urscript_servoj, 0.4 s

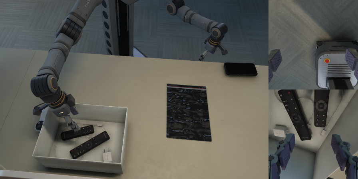R joints 45 62 47 54 -102 80, 473 -661 902, 20 14 -97, -89 43 -12, 66. L joints 17 0 83 0 -102 0, 503 218 659, -4 0 -100, 0 -100 0, 106. Torso joints 613. Camera 908 -734 1704, -41 36 -84, 65 76 1
servoj([0.7846, 1.0740, 0.8160, 0.9473, -1.7827, 1.3916]) # right
rq_move(96) # right
servoj([0.3027, 0.0069, 1.4463, 0.0065, -1.7850, -0.0010]) # left
rq_move(0) # left
set_torso([0.613])

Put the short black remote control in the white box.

servoj([0.7380, 1.2004, 1.0636, 1.2318, -1.9353, 1.6430]) # right
rq_move(0) # right
